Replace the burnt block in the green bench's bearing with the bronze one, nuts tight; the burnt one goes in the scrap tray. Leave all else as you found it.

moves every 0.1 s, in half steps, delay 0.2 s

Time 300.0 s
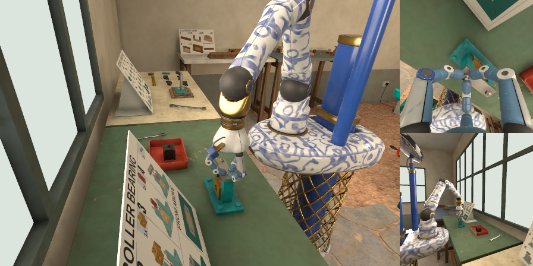C527 R520600385500600500457500590014t500485632i512508633m487508632e564496438

Rt500492500
Rm496502500
hold
hold
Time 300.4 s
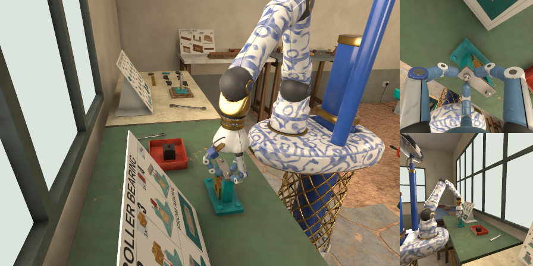C527 R520600385500600500457500590034t500475632i522512633m478512633e564496438

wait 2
R500496500
R500488500
R497480505500502502500
R491472511499504504500
R479470527497508506500
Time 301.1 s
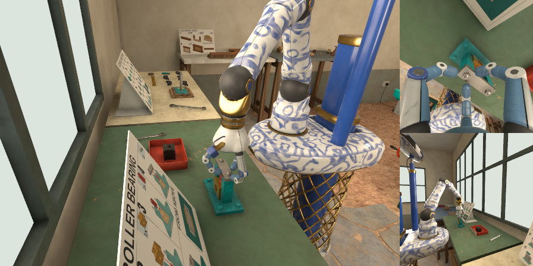C527 R520598385500600500457500590035t500475632i522513633m478513632e565495439

R464474545493514511500
R448482566492520515500
R434490582491526519500
R428496591489528524500
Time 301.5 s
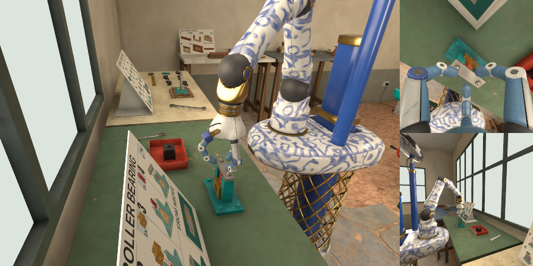C527 R514592392493600496465501594035t500475632i522513633m478513632e567491446

R426498593487528524500
R426500593485528524500
R424500593485528522500
R426500593485528520500
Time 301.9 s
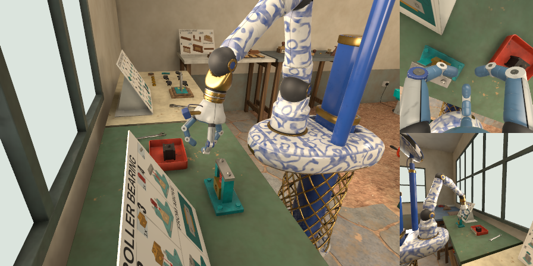C527 R498592411476597490484506599035t500475632i522513633m478513632e570487456

R424502595483528521500
R424506595486530514500
R424512593490528501500
R423518589495528491500
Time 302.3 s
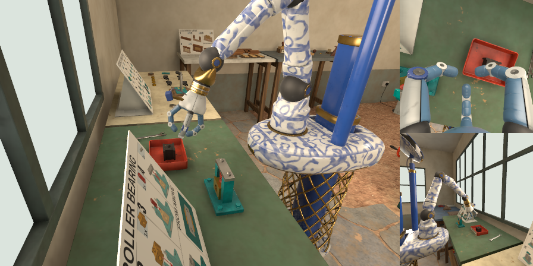C527 R481592431460590485503517598035t500475632i522513633m478513632e566487462

R423522589497528480500
R423526587500528472500
R423528587502526469500
R423528585502528469500
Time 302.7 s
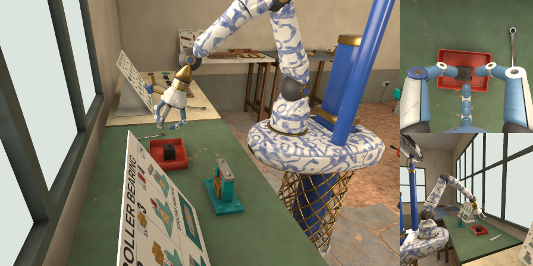C527 R465596451467594490526519595035t500475632i522513633m478513632e550494463

R423528587504528471500
R428534580506526473500
R439538567505522477500
R456544548504516485500
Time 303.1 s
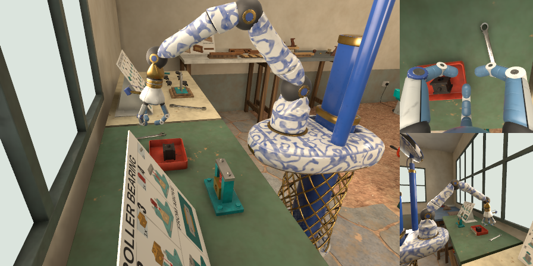C527 R448604473492600498551506586035t500475632i522513633m478513632e528512465

R474552532503510492500
R488552516
R495548505500502500500
R498538500
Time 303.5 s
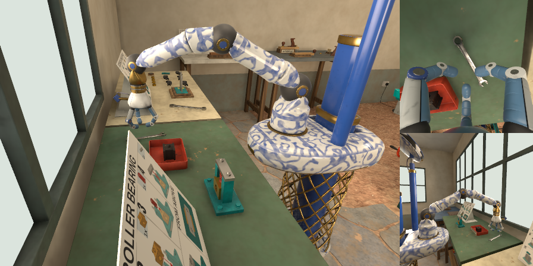C527 R441614480501600500558499581035t500475632i522513633m478513632e517527468

R500526500
R502514500
hold
hold
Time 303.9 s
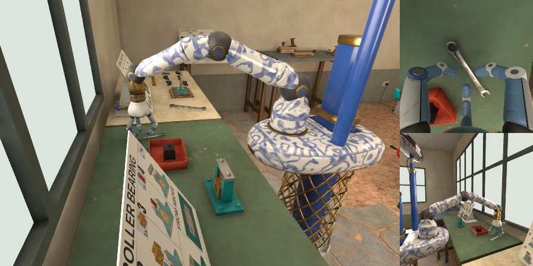C527 R441620481501600500559500581035t500475632i522513633m478513632e516529468

hold
R504504499
R508508499
R510512499500498500500
R512516498
